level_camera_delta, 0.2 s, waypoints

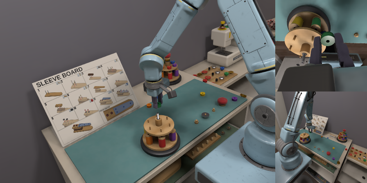R 15 497 720, 0 100 0, 62 0 79, 24. Camera 645, -6 51 86, 99 12 0

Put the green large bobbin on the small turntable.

R489499462499500500476
